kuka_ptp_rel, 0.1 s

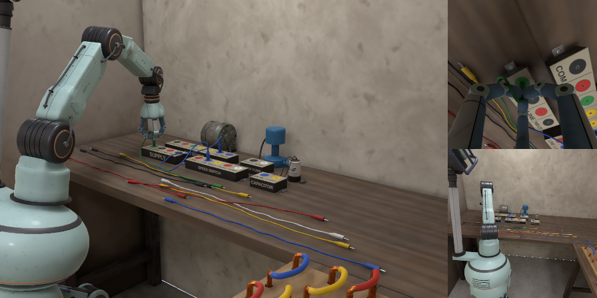R joints -21 31 78 -5 60 83, 524 199 60, 0 0 -100, 49 -87 0, 4, tips 0 -9 130, 8 5 129, -10 7 130. Torso joints 134. Base. Camera -760 -1315 560, 72 64 -26, 66 -75 -1

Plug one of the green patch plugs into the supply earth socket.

PTP_REL {A1 -0.01, A2 -0.10, A3 0.01, A4 0.00, A5 0.09, A6 0.00}
GRIP(0.0)
SET_thumb({thumb_x 0.0, thumb_y 1.0, thumb_z -1.1})
SET_index({index_x 0.0, index_y 0.0, index_z -1.0})
